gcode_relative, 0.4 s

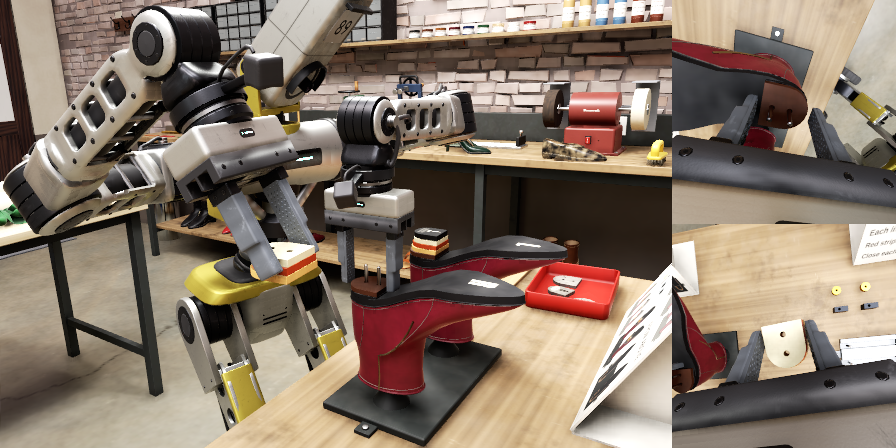R 582 -323 309, 47 19 -86, 38 -92 0, 48. L 437 -104 190, 0 0 -100, -95 -31 0, 60. Base. Camera 982 -568 462, -77 58 -26, 61 79 -4

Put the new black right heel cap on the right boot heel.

T1 G91 G1 X-21.9 Y46.4 Z-13.3 A0.2 B0.1 C-0.7 S35.1
T2 G91 G1 X-1.3 Y2.4 Z37.4
